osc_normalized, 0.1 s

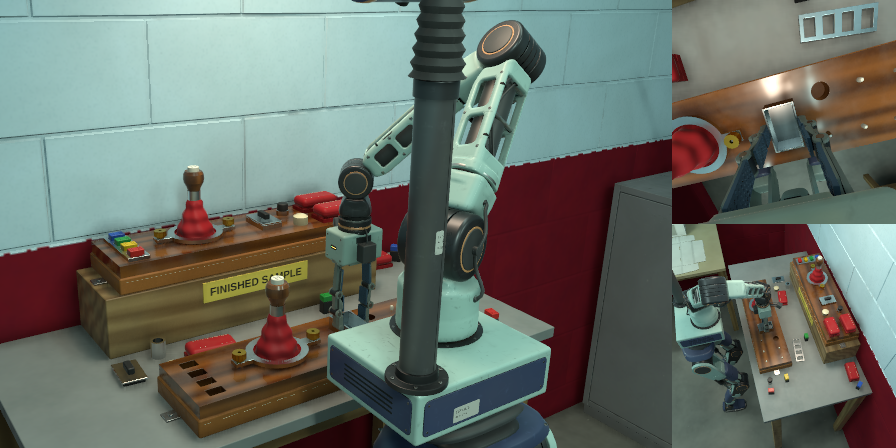R 321 -46 100, 1 0 -100, 1 -100 0, 49. Base. Camera -784 778 751, 77 -55 -32, -57 -82 3

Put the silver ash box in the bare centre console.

[0.000, -0.001, -0.026, 0.000, 0.000, 0.000, 0.41, 0.000, 0.000, 0.000]
